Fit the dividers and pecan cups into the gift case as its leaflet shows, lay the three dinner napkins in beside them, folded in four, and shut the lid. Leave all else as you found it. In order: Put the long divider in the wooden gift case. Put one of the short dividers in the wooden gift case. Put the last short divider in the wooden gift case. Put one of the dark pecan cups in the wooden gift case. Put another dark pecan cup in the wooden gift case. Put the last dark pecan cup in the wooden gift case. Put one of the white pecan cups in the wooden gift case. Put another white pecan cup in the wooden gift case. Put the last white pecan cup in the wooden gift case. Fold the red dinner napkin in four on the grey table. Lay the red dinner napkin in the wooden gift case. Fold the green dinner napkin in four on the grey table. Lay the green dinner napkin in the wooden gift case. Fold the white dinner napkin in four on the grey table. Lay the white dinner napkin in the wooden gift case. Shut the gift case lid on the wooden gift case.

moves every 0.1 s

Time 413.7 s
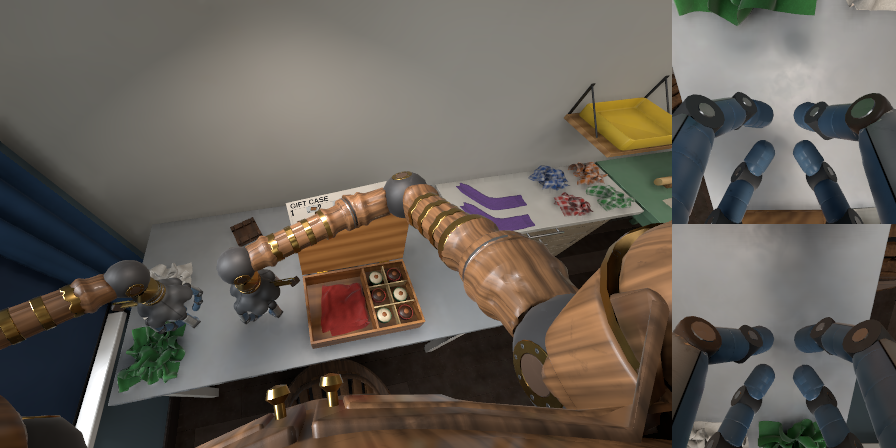C556 R442700312500600500443500418033t500474679i526500679m500526678r474500679e538617350 L382705306500600500418500557032t500526679i526500679m500474679r474500679e326589230

Le509530480
Le511530481
Le512530482
Le514530484
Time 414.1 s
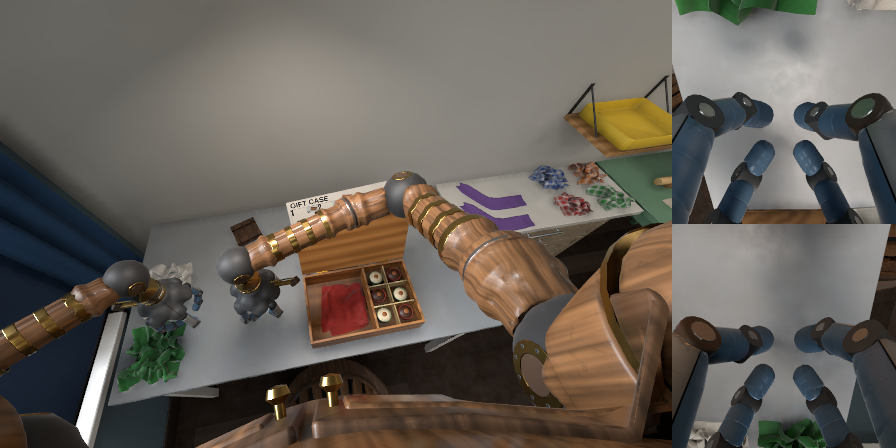C556 R442700312500600500443500418033t500474679i526500679m500526678r474500679e538617350 L382705306501600500418500557032t500526679i526500679m500474679r474500679e331602221

Le515530484
Le516529485
Le518530486
Le518528488
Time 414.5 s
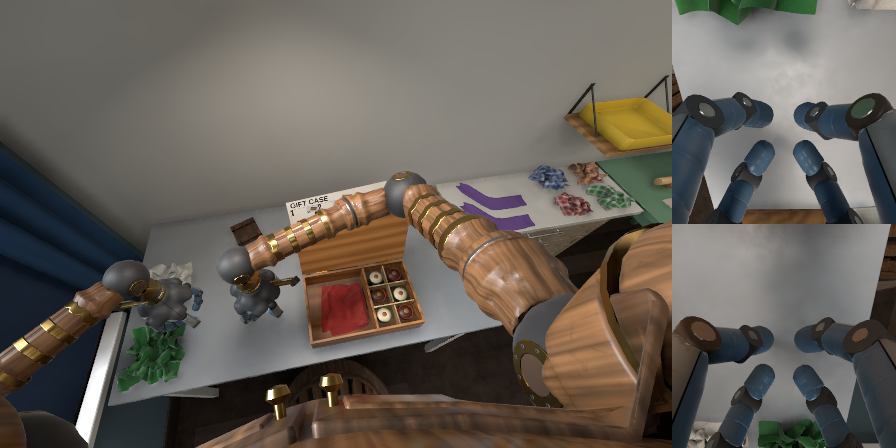C556 R442700312500600500443500418033t500474679i526500679m500526678r474500679e538617350 L382705306501600500418500557032t500526679i526500679m500474679r474500679e338615213

Le512518493
hold
L501499500
hold
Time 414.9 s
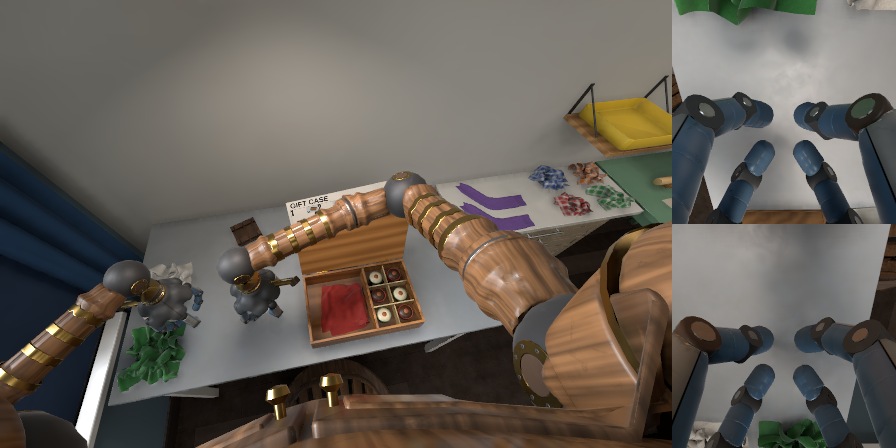C556 R442700312500600500443500418033t500474679i526500679m500526678r474500679e538617350 L382705306500600500418500557032t500526679i526500679m500474679r474500679e341620211

hold
hold
B500502500
B500511500
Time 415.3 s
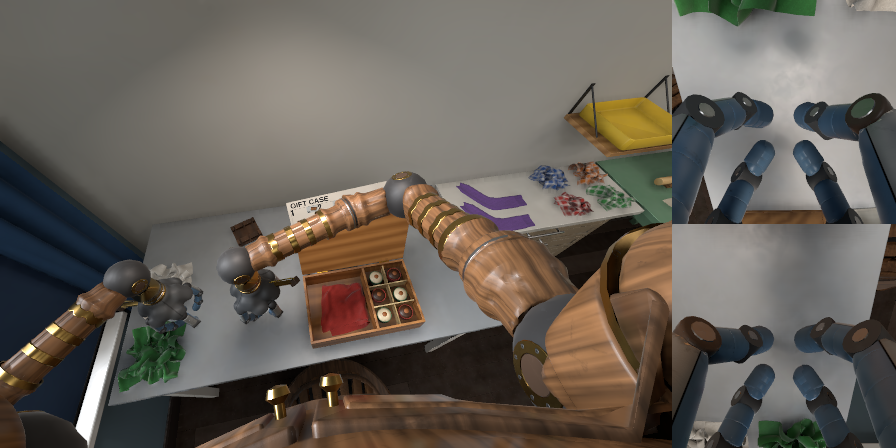C556 R442700312500600500443500418033t500474679i526500679m500526678r474500679e538617350 L382705306500600500418500557032t500526679i526500679m500474679r474500679e341620211

B500523500
B500534499
B500541499
B500544500
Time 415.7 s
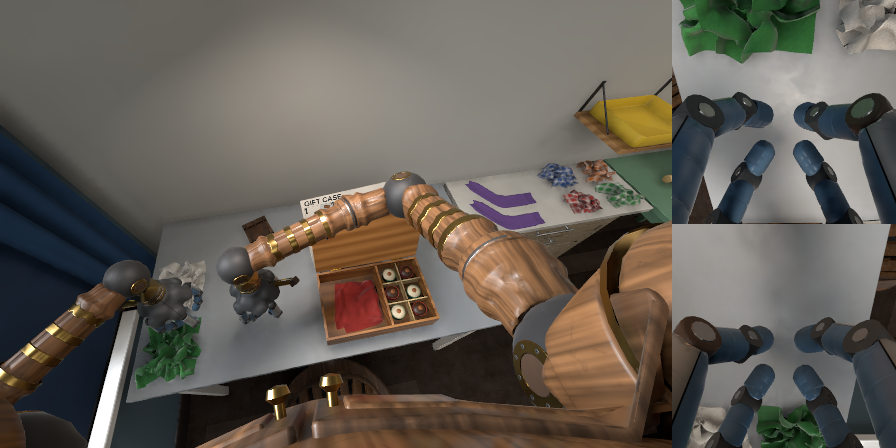C556 R442700312500600500443500418033t500474679i526500679m500526678r474500679e540617350 L382705306500600500418500557032t500526679i526500679m500474679r474500679e343620212

B500542500
B500536500
B500527500
B500515500
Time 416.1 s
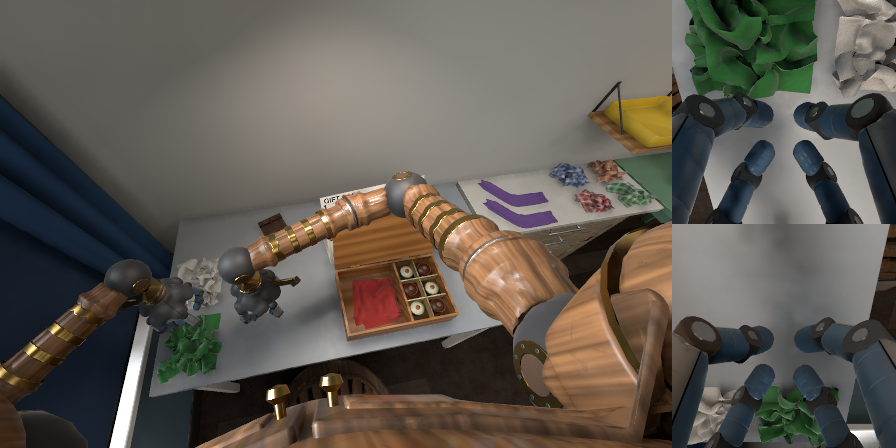C556 R444700312501600500443501418033t500474679i525500679m500526678r474500679e540617350 L384705307501600500418500557032t500526679i526500679m500474679r474500679e343620212

R503499500 B500498500
R502499499 L502499500 B500495501
L497501499 B500490500
hold
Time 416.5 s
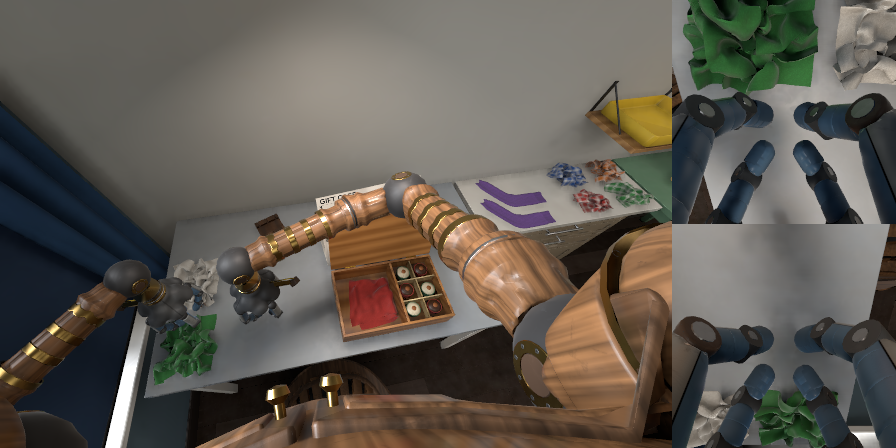C556 R442700312500600500443500418033t500474679i525500679m500526678r474500679e538617350 L382705306500600500418500557032t500526679i526500679m500474679r474500679e341620211

hold
hold
hold
hold
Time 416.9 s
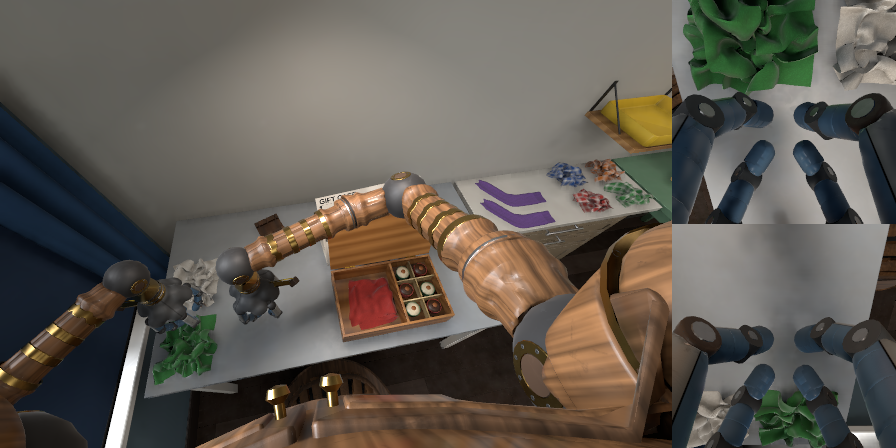C556 R442700312500600500443500418033t500474679i525500679m500526678r474500679e538617350 L382705306500600500418500557032t500526679i526500679m500474679r474500679e342620211

hold
hold
hold
hold
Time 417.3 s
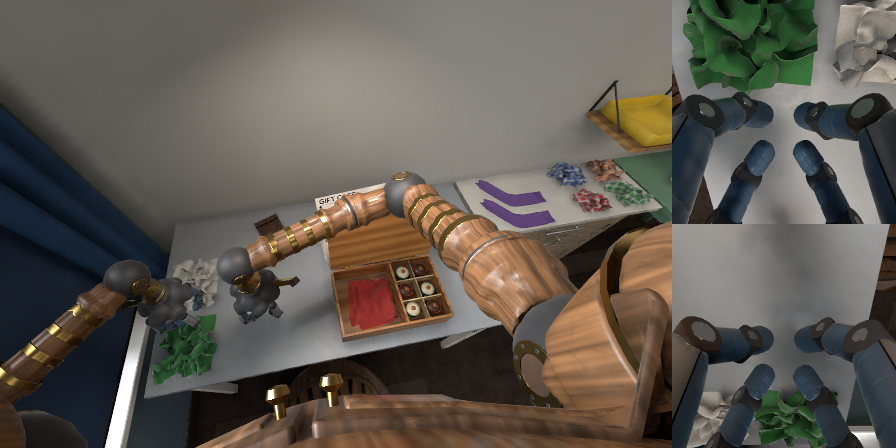C556 R442700312500600500443500418033t500474679i525500679m500526678r474500679e538617350 L382705306500600500418500557032t500526679i526500679m500474679r474500679e341620211

hold
hold
hold
hold
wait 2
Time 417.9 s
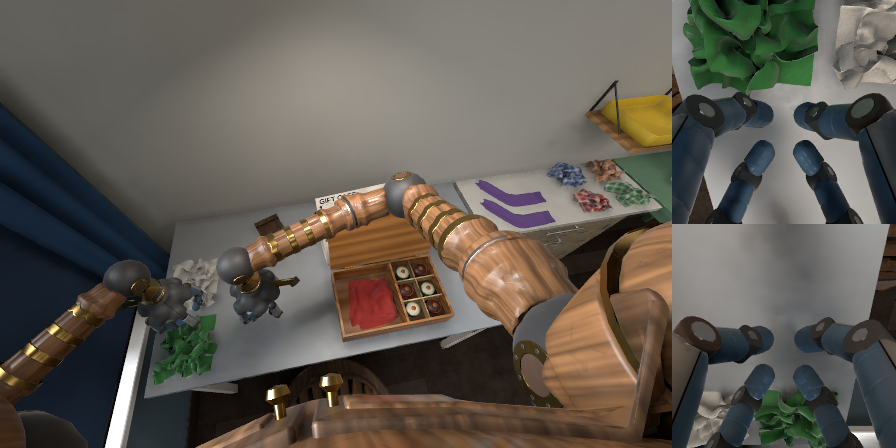C556 R442700312500600500443500418033t500474679i525500679m500526678r474500679e538617350 L382705306500600500418500557032t500526679i526500679m500474679r474500679e341620211

R501502499e499503500 L501502499e500503502
R501509499e499510500 L501509499e500510502
R501518499e499518500 L501517499e500518502
R501523499e499522499 L501523500e500523502
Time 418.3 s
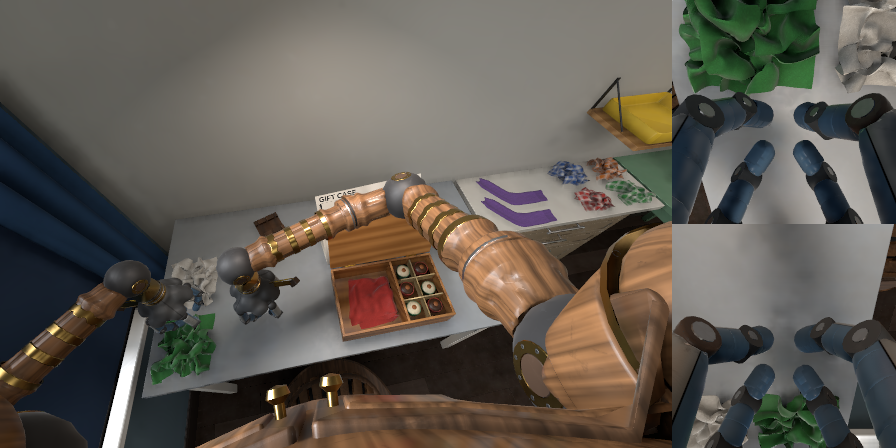C556 R442701312500600500443500418033t500474679i525500679m500526678r474500679e538617350 L382706306500600500418500557032t500526679i526500679m500474679r474500679e341620211

R501526499e499523499 L501526500e501523502
R502523499e500522499 L502522499e501521501
R502519499e500520500 L502518499e500520501
R501516499e499519501 L501517499e499519501
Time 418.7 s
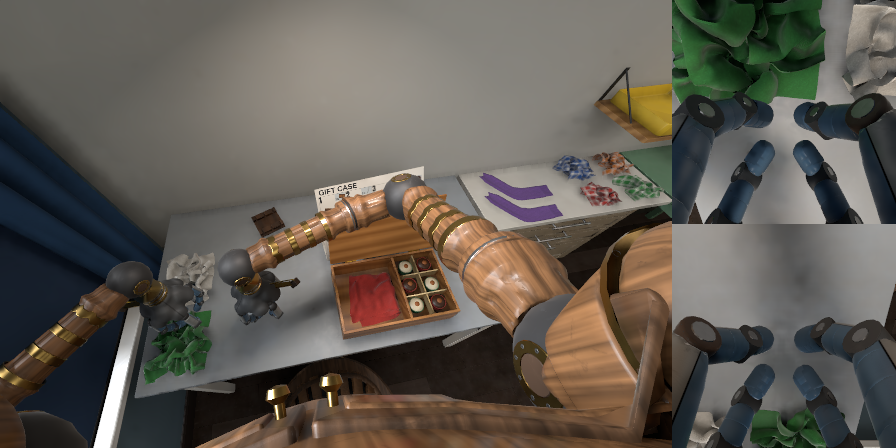C556 R442702311500600500443500418033t500474679i525500679m500526678r474500679e538618349 L382707306500600500418500557032t500526679i526500679m500474679r474500679e342620211

R501513499e499517502 L501513499e498518501
Re499509501 L501505499e499511501
hold
hold
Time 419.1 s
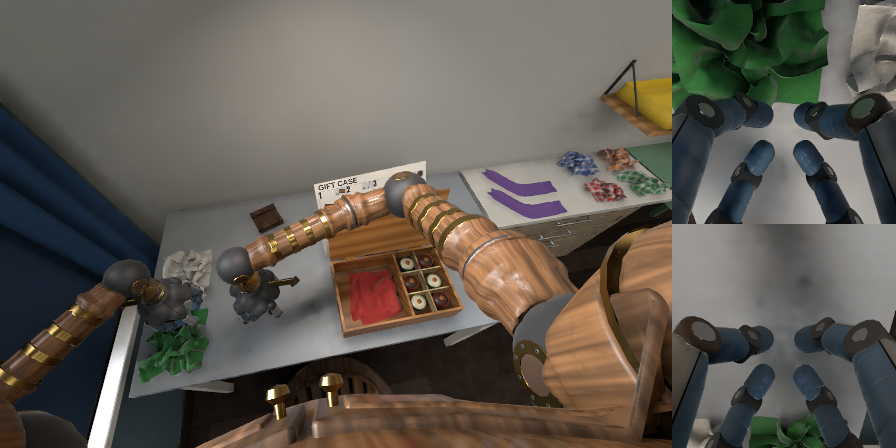C556 R442700311500600500443500418033t500474679i525500679m500526678r474500679e538617350 L382705306500600500418500557032t500526679i526500679m500474679r474500679e341619211

hold
hold
R500500500500501500500 L499499499500499500500
R498500500500503500500 L497499499500497500500
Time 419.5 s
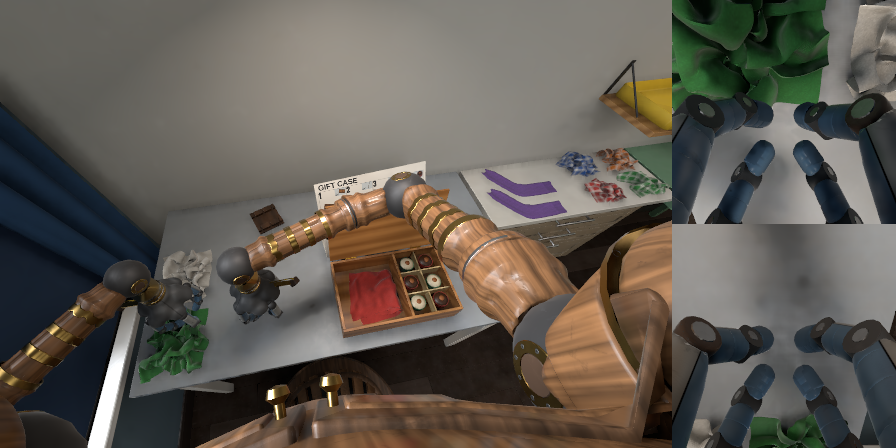C556 R442700312500600500442500419033t500474679i525500679m500526678r474500679e538617350 L382705306500600500418500557032t500526679i526500679m500474679r474500679e341620211

R496501501500505500500 L494499499500495500500
R494501501500508500500 L491498499500492500500
R491501502500511500500 L486497499500489500500e496494498
R489502504500513500500 L483497499500487501500e491486500
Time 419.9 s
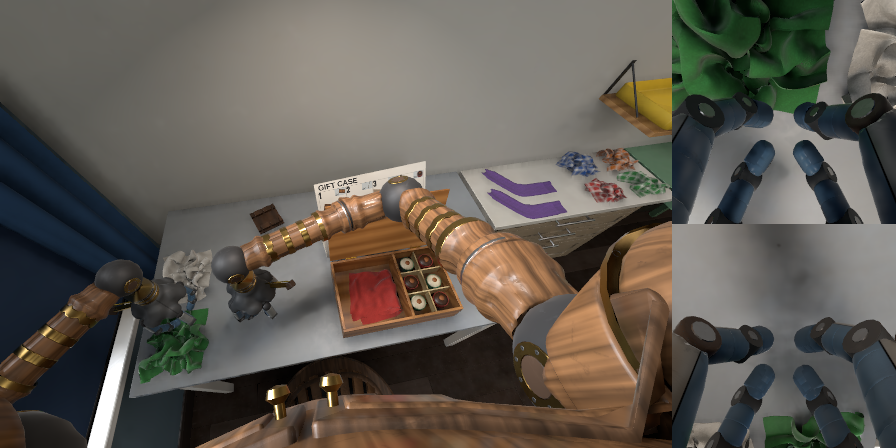C556 R439701312501600500434500425033t500474679i525500679m500526678r474500679e535619348 L378705306501600500413501549032t500526679i526500679m500474679r474500679e341619209

R487502504501515501500 L481497499500485501500e494489498
R486502504501516501500 L480496500500484500500e494489497
R485502504500516500500 L479496499500483500500e492486498
R485503505500516500500 L478496499500483500500e496491497
